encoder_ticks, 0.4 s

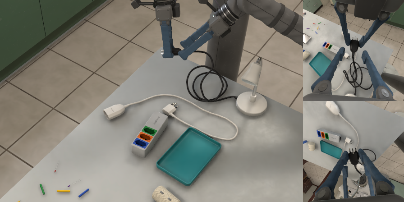R joints 64 45 -57 129 -149 121 113, 453 -138 193, 24 19 -95, -95 -15 -27, 34. L joints 59 27 -64 127 -151 87 -25, 442 -85 204, 30 -64 -71, -95 -14 -28, 60. Camera 1643 142 1269, -66 -18 -73, -28 96 1
2776,2557,1399,3518,350,3430,3334,34,2720,2351,1322,3490,335,3041,1764,60

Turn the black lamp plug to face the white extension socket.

2774,2558,1401,3519,351,3429,3334,0,2709,2333,1307,3466,317,3024,1764,60
